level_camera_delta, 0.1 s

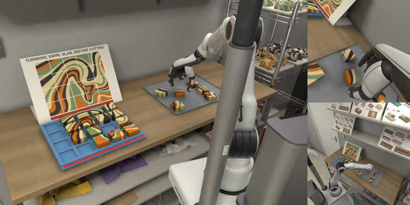R 171 661 1275, 0 100 -1, -84 1 55, 53, tips 21 16 176, 22 118 178, 9 62 105, -14 57 94, -30 55 85. Base. Camera 724, 2 52 86, 100 -4 0

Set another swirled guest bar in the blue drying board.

R499509500500498500499t500500500i500500500m500500499r500500500l500500500 B500500500
